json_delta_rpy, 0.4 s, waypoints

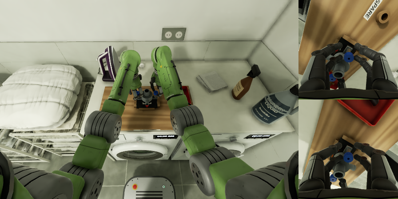R 611 -57 127, 0 0 -100, -83 -55 0, 29, tips 18 -23 146, 18 22 146, -18 23 147, -18 -23 147. L 585 84 127, 0 0 -100, 84 55 0, 29, tips 18 23 146, 18 -22 147, -18 -23 147, -18 24 147. Base. Head 0 54. Camera 108 0 744, 58 0 -82, 0 -100 0

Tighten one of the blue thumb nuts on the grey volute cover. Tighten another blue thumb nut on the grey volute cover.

{"right": {"position": {"x": 4.1, "y": 3.8, "z": 0.0}, "rotation": {"roll": 0.0, "pitch": 0.1, "yaw": 17.0}, "thumb": {"thumb_x": 0.0, "thumb_y": -0.2, "thumb_z": 0.0}, "index": {"index_x": 0.0, "index_y": 0.3, "index_z": 0.1}, "middle": {"middle_x": 0.0, "middle_y": 0.4, "middle_z": 0.1}, "ring": {"ring_x": 0.0, "ring_y": -0.4, "ring_z": 0.3}}, "left": {"position": {"x": -4.0, "y": -2.9, "z": 0.8}, "rotation": {"roll": -0.1, "pitch": 0.0, "yaw": 17.4}, "thumb": {"thumb_x": 0.0, "thumb_y": -0.5, "thumb_z": 0.2}, "index": {"index_x": 0.0, "index_y": -0.3, "index_z": 0.1}, "middle": {"middle_x": 0.0, "middle_y": 0.3, "middle_z": 0.0}, "ring": {"ring_x": 0.0, "ring_y": -0.5, "ring_z": 0.0}}, "base": {"forward": -0.5, "left": 0.4, "turn_left": 0.0}}
